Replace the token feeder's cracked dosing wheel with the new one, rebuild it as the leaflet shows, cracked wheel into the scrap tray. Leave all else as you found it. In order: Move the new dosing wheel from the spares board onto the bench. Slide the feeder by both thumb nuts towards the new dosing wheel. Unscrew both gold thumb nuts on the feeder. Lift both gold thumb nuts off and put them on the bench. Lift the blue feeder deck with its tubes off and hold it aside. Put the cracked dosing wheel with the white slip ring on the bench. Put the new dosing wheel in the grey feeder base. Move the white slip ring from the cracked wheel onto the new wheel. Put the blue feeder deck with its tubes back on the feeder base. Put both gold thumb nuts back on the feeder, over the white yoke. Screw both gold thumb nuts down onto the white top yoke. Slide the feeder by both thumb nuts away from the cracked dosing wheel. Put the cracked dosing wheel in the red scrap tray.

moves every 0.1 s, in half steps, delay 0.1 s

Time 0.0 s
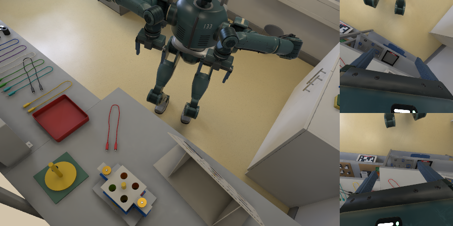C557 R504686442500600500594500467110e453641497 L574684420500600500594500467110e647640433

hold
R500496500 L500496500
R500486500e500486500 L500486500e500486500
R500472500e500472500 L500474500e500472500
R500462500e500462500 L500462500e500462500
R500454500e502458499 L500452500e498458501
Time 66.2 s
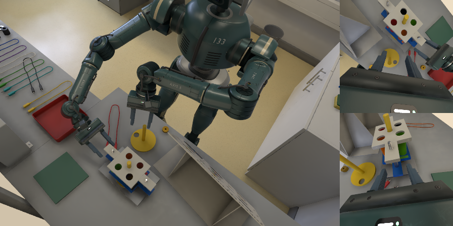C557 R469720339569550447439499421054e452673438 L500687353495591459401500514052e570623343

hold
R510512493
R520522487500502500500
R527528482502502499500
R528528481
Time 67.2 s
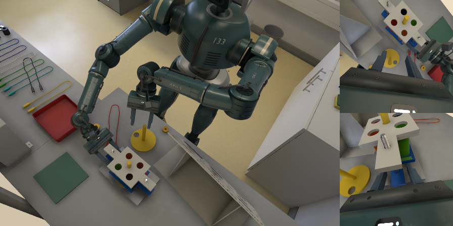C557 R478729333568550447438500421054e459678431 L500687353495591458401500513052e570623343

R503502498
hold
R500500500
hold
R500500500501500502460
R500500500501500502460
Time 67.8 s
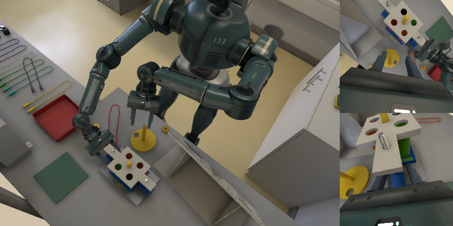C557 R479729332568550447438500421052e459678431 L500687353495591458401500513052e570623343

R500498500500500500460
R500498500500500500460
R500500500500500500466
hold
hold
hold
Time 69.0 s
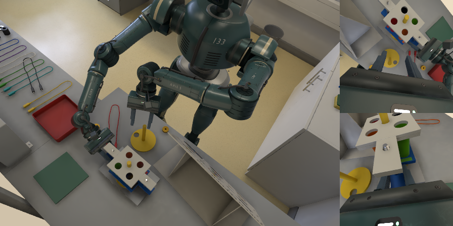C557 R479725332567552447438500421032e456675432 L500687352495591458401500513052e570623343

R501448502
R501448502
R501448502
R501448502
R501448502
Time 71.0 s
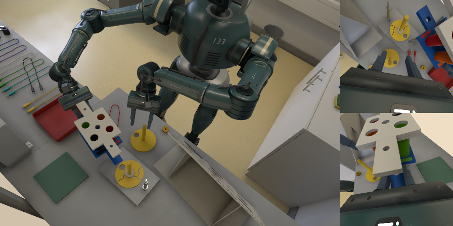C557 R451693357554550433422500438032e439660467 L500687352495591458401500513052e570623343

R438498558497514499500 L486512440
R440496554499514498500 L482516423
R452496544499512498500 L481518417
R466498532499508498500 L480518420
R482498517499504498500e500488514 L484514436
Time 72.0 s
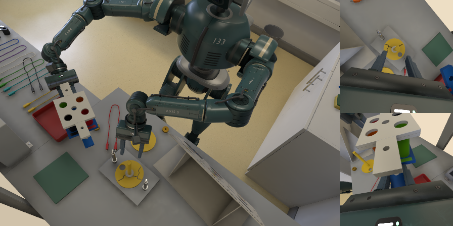C557 R433693373543551425413500450032e439655483 L494693326495591459401501513052e570631342

hold
hold
L499516491
L499532481
L501542476e497518499
L499544474
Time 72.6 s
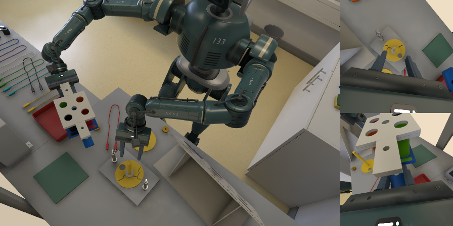C557 R433693373543551425413500450032e439655483 L493698323495591459401501513052e570634342

L497544478
L497542481
L498536482498500501500
L500530486
L500518493
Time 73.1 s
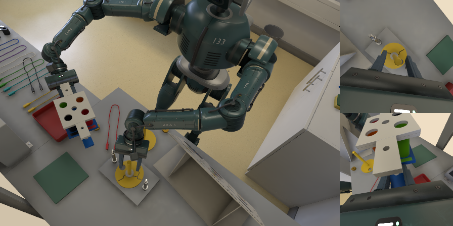C557 R433693373543551425413500450032e439655483 L493708318495591459401501513052e569639342

hold
hold
L500498500500500500460
L502500499500500500460
L500500500500500500460
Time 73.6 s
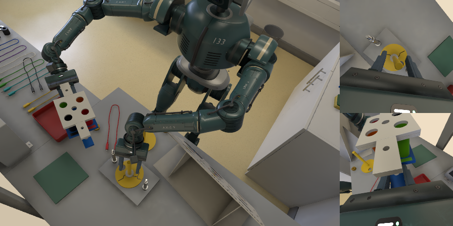C557 R433693373543551425413500450032e439655483 L493710317495591458401500513050e568641342

L500500500500500500460
hold
hold
L503500501
hold
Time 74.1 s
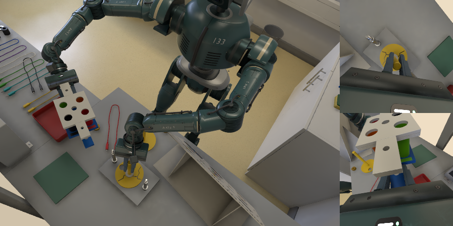C557 R433693373543551425413500450032e439655483 L492710317495591458401500514015e568641342

hold
hold
L503484501
L503466501
L503450501
L501444502
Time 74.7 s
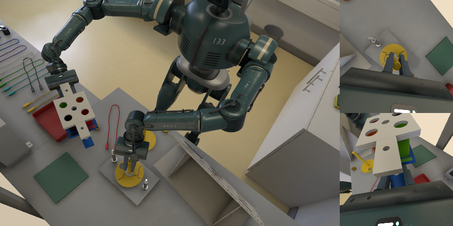C557 R433693373543551425413500450032e439655483 L493705317494591458401500513015e569639342

L500428500e506458501
L499412503e507448503
L499402510500504500500e509448503
L501404523500508500500e512450504
L502422549500514500500
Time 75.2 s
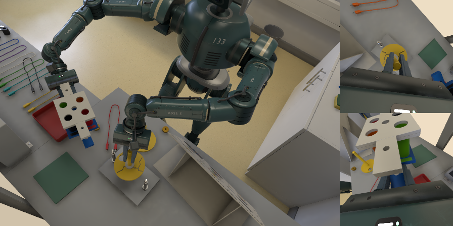C557 R433693373543551425413500450032e439655483 L493683318494591459401501515015e571628342

L503444577500520500500
L504470593500526500500
L504488600500530500500
L504498603500530500500e502484503
L502500604500530500500e496484508
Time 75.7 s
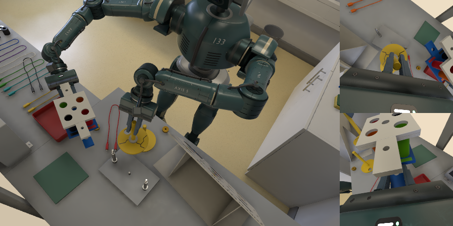C557 R433693373543551425413500450032e439655483 L494673343484591461408500540015e575618342

L503502606500530500500e489490509
L505500605500530500500e486492512
L505500605502530499500e481492515
L505502605502530499500e476492518
L504510603500530500500
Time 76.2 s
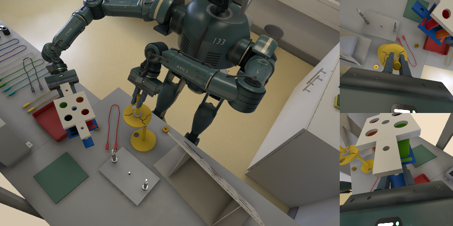C557 R433693373543551425413500450032e439655483 L494674372474591468423500564015e570616346

L504526596500528500500
L504552579500522500500
L503576558500516500500
L502592532
L501598512
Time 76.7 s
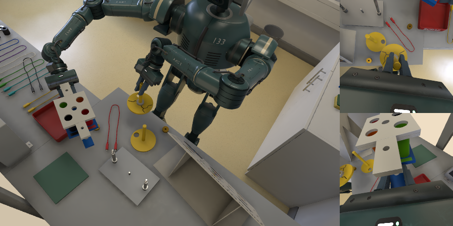C557 R433693373543551425413500450032e439655483 L495690391468591472436501577015e561623350

L499596503
L500590500
L502570499
L503546501
L501522502
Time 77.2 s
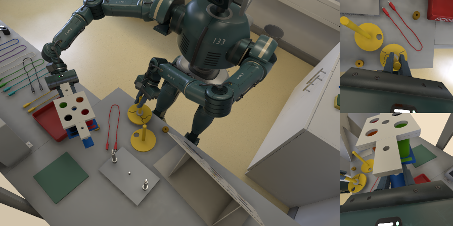C557 R433693373543551425413500450032e439655483 L495711391468591473436500577015e558635351

hold
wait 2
L500500500
L500504500
L500510500
L500510500
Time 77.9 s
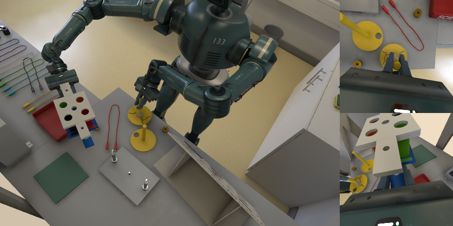C557 R433693373543551425413500450032e439655483 L495712391468591473436500577015e557636351

L500510500
L500498500
L502498499
hold
hold
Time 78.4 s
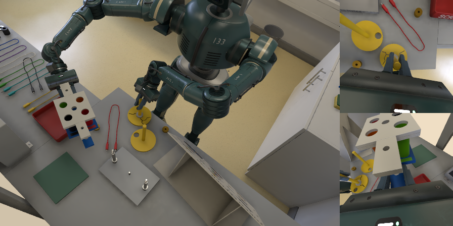C557 R433693373543551425413500450032e439655483 L495713391468591473436500577015e557636351

hold
R500498500
L500500500500500500537
hold
hold
hold
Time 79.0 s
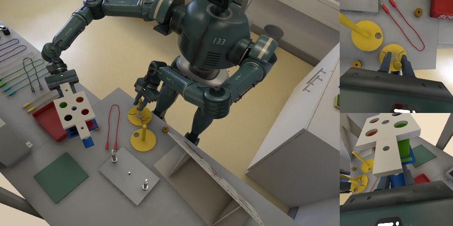C557 R433693373543551425413500450032e439655483 L495713391468591473436500577037e557636351

hold
hold
L501496502
L505480504
L510460508
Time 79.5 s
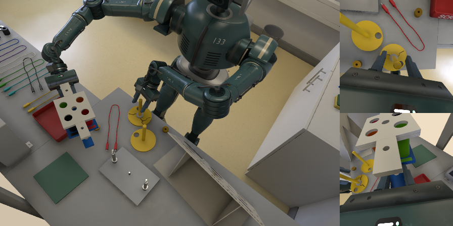C557 R433693373543551425413500450032e439655483 L495712391468591473436500577052e557635351

L515438512
L521424513500498500500
L522430497502488499500
L520448480502476499500
L514470464500468500500
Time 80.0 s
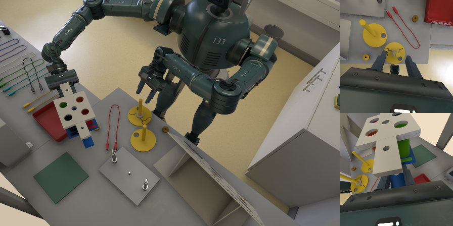C557 R433693373543551425413500450032e439655483 L500695391470591471429500571052e561626349

L512490456499466498500
L511502452499464498500
L511506452500464500500
L509506453500464500500
L508504451500464500500
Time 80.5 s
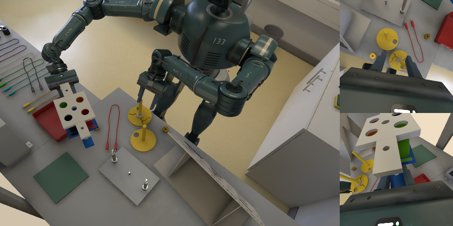C557 R433693373543551425413500450032e439655483 L503694378482591462410500543052e565626347

L509506453500466500500
L511506455502466499500
L510506457502468499500
L507504464500472500500e505498497
L506502479498484501500
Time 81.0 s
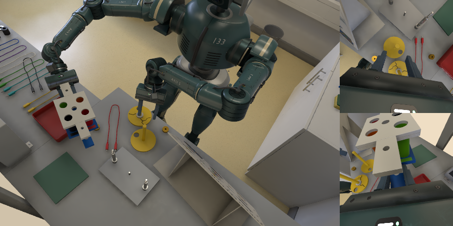C557 R433693373543551425413500450032e439655483 L506696366494591459401500514052e567627344

hold
L500500500500500500500
hold
L499502498
L499514491
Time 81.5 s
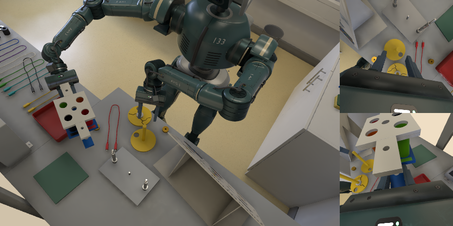C557 R433693373543551425413500450032e439655483 L506696366495591459401500512052e567627344

L496530483
L494542477
L494546477
L496544479
L497542481500500500500
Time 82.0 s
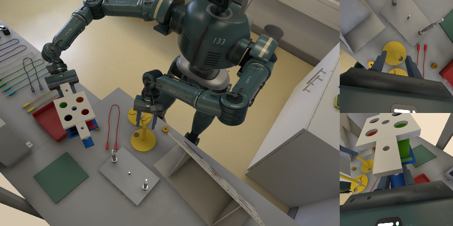C557 R433693373543551425413500450032e439655483 L505706360495591459401500512052e568633343

L498538482
L498530487
L499516491
hold
hold
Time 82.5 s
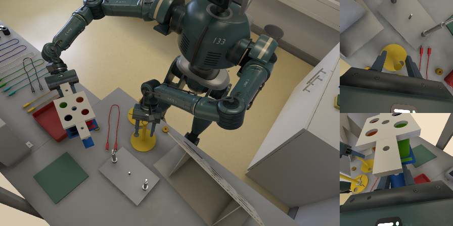C557 R433693373543551425413500450032e439655483 L504713357495591459401500512052e568637343

L501500502500500500460
L500500500500500500460
L500500500500500500460
L500500500500500500462
hold
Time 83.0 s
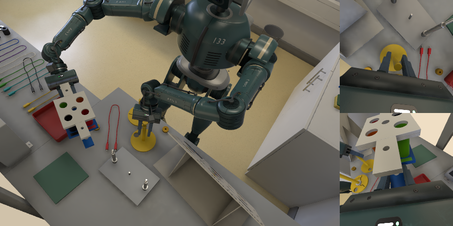C557 R433693373543551425413500450032e439655483 L504713357495591459401500512020e568637343

hold
hold
hold
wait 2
L501480502
L501456502
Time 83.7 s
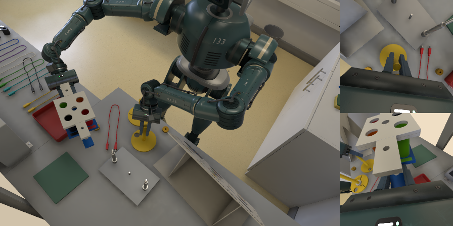C557 R433693373543551425413500450032e439655483 L504713357496591459401501512015e568637343

L500428500e509456499
L500408500e511442502
L499396498
L498394494
L492402474498502501500
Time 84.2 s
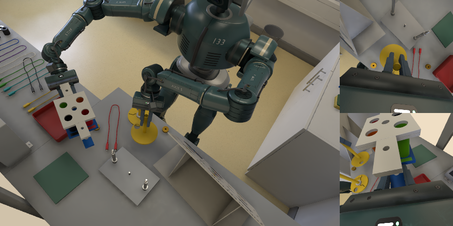C557 R433693373543551425413500450032e439655483 L504687356495591459401500512015e571623343

L485414452498504501500
L477440426500504500500
L471466409500506500500
L468488401498506501500e502506496
L468500401498506501500e496512498
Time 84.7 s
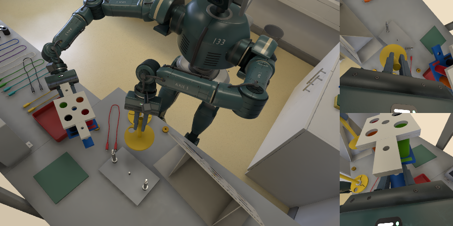C557 R433693373543551425413500450032e439655483 L497673336494591459401501516015e574620342

L471520406498506501500e492522498
L475542418498506501500e489532498
L481564443e486542497
L489578469498502501500e491544497
L496586486e495544496
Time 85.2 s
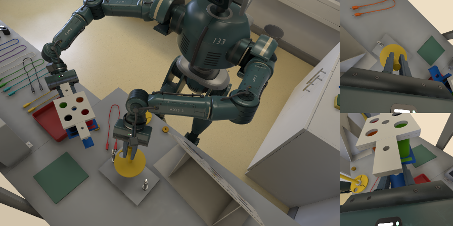C557 R433693373543551425413500450032e439655483 L492686318492591459402501520015e571629342

L499584496e498540497
L503568501
L501548502
L501526502
hold
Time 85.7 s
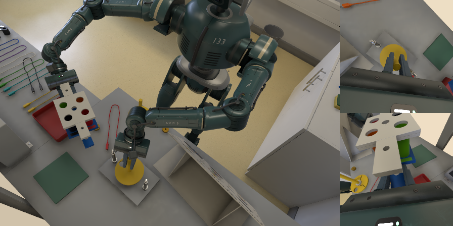C557 R433693373543551425413500450032e439655483 L492702317492591459402500520015e570636341

hold
hold
L499500498
L499502496502500499500
L499506496
L499508498
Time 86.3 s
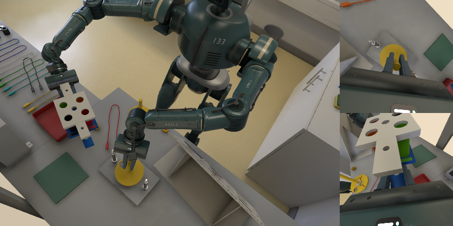C557 R433693373543551425413500450032e439655483 L492703316492591460402501520015e570637341

L500510500
L500510500
L500508500
L500508500
L500510500
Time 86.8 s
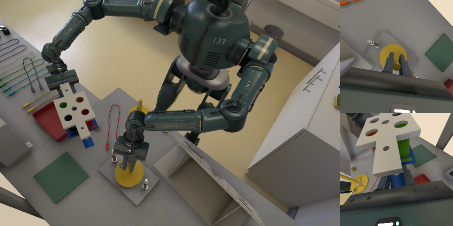C557 R433693373543551425413500450032e439655483 L492705316492591460402501521015e570639341

L500510500
L500510500
L500508500
L501508502
L501510502
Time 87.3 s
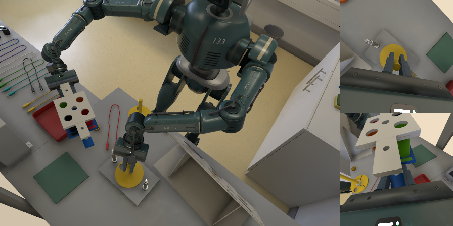C557 R433693373543551425413500450032e439655483 L492709316492591460402501521015e569641342

L502510499
L502510499
L500508500
hold
hold
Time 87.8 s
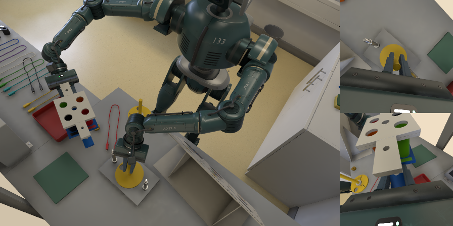C557 R433693373543551425413500450032e439655483 L492710316493591459402502521015e569642342

L500500500500500500500
hold
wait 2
L502500499500500500540
L502500499500500500540
L500500500500500500537
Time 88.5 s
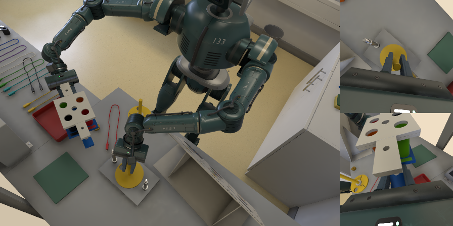C557 R433693373543551425413500450032e439655483 L492710316493591459402502520029e569642342

hold
hold
hold
hold
L503488505
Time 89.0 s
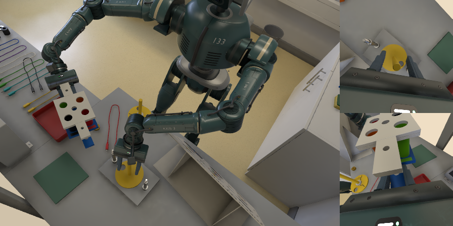C557 R433693373543551425413500450032e439655483 L492710316493591459402502521057e569642342

L505472511501500502500
L504448521
L505428533498504501500
L509436557497510502500
L514456579495516503500e522458493
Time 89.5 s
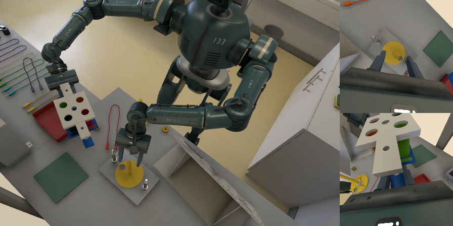C557 R433693373543551425413500450032e439655483 L493696324490591459403500524057e573634340

L514476594494522502500e517468496
L515490598492524503500e511480498
L514496601493524504500
L516496600493524504500
L514496601493526504500
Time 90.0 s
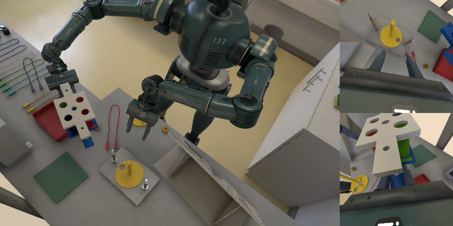C557 R433693373543551425413500450032e439655483 L497692351477587456411499545057e575628340

L514496601493526504500
L516498600492526503500
L516498600492524503500
L514498601493524504500
L514502601493526504500e457488533
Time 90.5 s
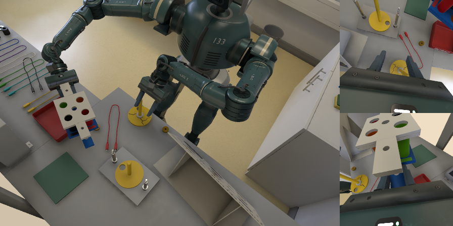C557 R433693373543551425413500450032e439655483 L501692375464583457422499563057e569626343

L514520594493524504500
L510542584493520504500
L507568560497516502500
L502588532498510501500
L498596511
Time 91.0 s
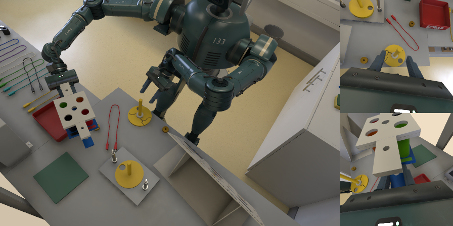C557 R433693373543551425413500450032e439655483 L503705397453579461436500577057e555632354

L497592502
L497574499
L498550497e500542500
L499526498e503530498
Le503516498
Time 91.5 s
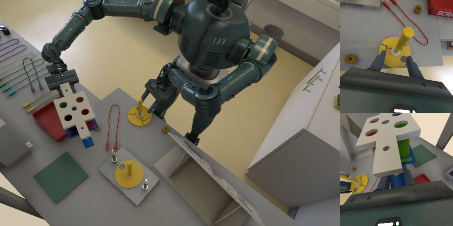C557 R433693373543551425413500450032e439655483 L502723397452579461437500577057e553644356

L500500500
L500500500
hold
L500502500
L494510494
L485522488
